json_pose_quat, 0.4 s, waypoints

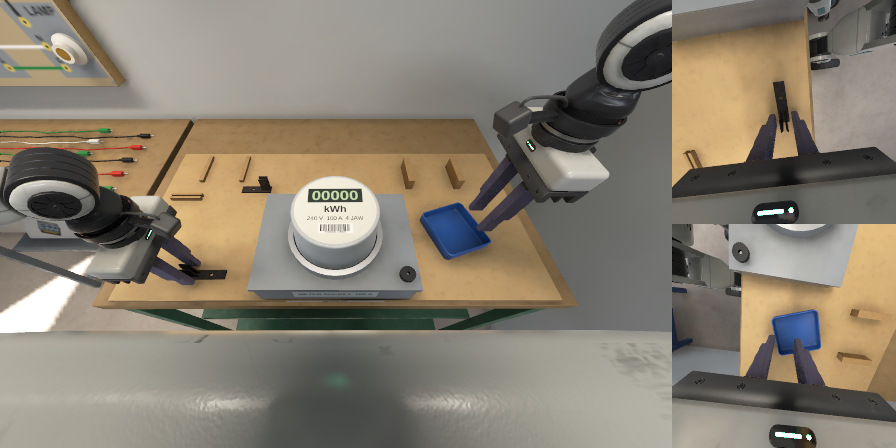R 373 -267 141, 1 0 -100, 100 -1 1, 35. L 306 302 36, 0 0 -100, -100 -1 0, 28. Base. Head 0 57. Camera 140 0 476, 54 0 -84, 0 -100 0
{"right": {"position": [0.373, -0.267, 0.141], "rotation": [0.001, 0.709, 0.705, 0.003], "gripper": 0.035}, "left": {"position": [0.306, 0.302, 0.036], "rotation": [0.000, -0.710, 0.704, 0.000], "gripper": 0.028}, "base": [0.000, 0.000, 0.000], "head": [-0.001, 1.001]}

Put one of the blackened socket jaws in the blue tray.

{"left": {"position": [0.306, 0.301, 0.037], "rotation": [0.000, -0.710, 0.704, -0.003], "gripper": 0.000}, "base": [0.000, 0.000, 0.001], "head": [-0.002, 1.000]}
